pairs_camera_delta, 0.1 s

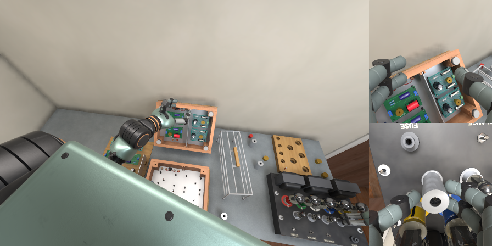R 706 415 643, -4 56 83, -99 -14 5, 28, tips 0 -21 144, 12 25 147, -12 23 146. L -15 -59 629, 57 -39 72, 76 59 -28, 59, tips 0 39 146, 12 -37 147, -12 -37 147. Base. Camera 1681, 0 -56 -83

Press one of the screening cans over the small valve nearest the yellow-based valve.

R: position x=-2 y=-13 z=-20 rotation rx=-0.1 ry=+1.2 rz=-1.1 grip=+5 thumb thumb_x=+0 thumb_y=-4 thumb_z=+1 index index_x=+0 index_y=+0 index_z=+0 middle middle_x=+0 middle_y=+1 middle_z=+0 | L: position x=+0 y=+0 z=+0 grip=+1 thumb thumb_x=+0 thumb_y=+0 thumb_z=+1 index index_x=+0 index_y=+0 index_z=+0 middle middle_x=+0 middle_y=+0 middle_z=+0 | base forward=+0 left=+0 turn_left=+0.0
